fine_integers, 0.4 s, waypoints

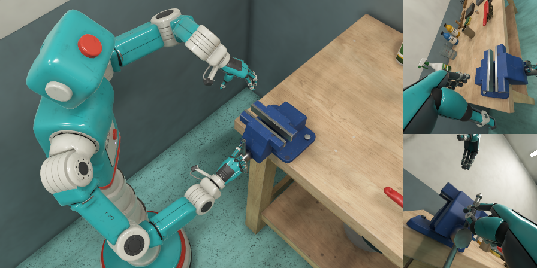R 404 16 939, 53 73 -43, 47 17 87, 0, tips 22 51 63, 24 58 83, 3 27 42, -6 25 39, -15 25 36. L 394 119 1100, 0 0 -100, -100 0 0, 63, tips 10 8 81, 14 -69 82, 3 -70 83, -8 -70 80, -19 -69 68. Camera 384 -544 1909, -8 54 -84, 100 5 -6
40429,1573,93941,11013,22569,15652,0,2231,5079,6310,2365,5845,8300,348,2652,4207,-636,2452,3894,-1463,2494,3568,39426,11892,109967,22213,-22212,-16,6340,995,758,8135,1393,-6942,8211,265,-6973,8270,-829,-7025,8021,-1858,-6864,6761

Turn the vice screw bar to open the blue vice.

43770,-2483,89684,13005,22254,13898,0,2169,5246,6244,2110,7689,7809,380,2689,4270,-648,2449,3911,-1464,2458,3556,39534,11894,109911,22221,-22208,-21,6340,995,758,8135,1393,-6942,8211,265,-6973,8270,-829,-7025,8021,-1857,-6865,6761
